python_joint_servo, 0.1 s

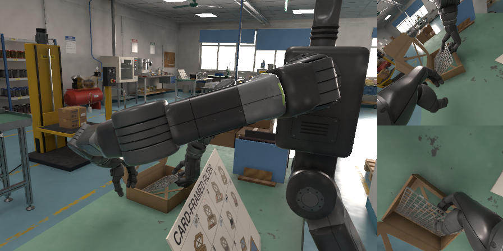R joints 75 15 -110 104 49 -76 -73, 421 -35 80, 84 -10 -54, -54 6 -84, 18, tips 15 30 124, 24 63 126, 7 63 125, -10 40 62, -21 40 55. L joints 71 45 -90 73 126 -59 -76, 486 188 115, -6 -11 -99, -6 99 -11, 35, tips 15 -22 124, 24 -72 126, 6 -72 125, -10 -40 66, -21 -39 59. Torso joints 387. Base. Camera 8 803 502, 40 -89 -23, -91 -41 4
right.servo_j([1.314, 0.269, -1.927, 1.815, 0.847, -1.327, -1.268])
right.gripper.move(0.018)
right.move_thumb(0.015, 0.030, 0.124)
right.move_index(0.024, 0.063, 0.126)
right.move_middle(0.007, 0.063, 0.125)
right.move_ring(-0.010, 0.040, 0.062)
right.move_little(-0.021, 0.040, 0.055)
left.servo_j([1.237, 0.777, -1.570, 1.269, 2.196, -1.022, -1.319])
left.gripper.move(0.035)
left.move_thumb(0.015, -0.022, 0.124)
left.move_index(0.024, -0.072, 0.126)
left.move_middle(0.006, -0.072, 0.125)
left.move_ring(-0.010, -0.040, 0.066)
left.move_little(-0.021, -0.039, 0.059)
torso.move(0.387)
base.move(0.000, 0.000, 0.000)

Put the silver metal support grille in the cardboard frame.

right.servo_j([1.314, 0.269, -1.928, 1.817, 0.845, -1.329, -1.265])
right.move_index(0.024, 0.064, 0.126)
right.move_middle(0.006, 0.064, 0.125)
right.move_ring(-0.010, 0.040, 0.063)
right.move_little(-0.021, 0.040, 0.057)
left.move_thumb(0.015, -0.021, 0.124)
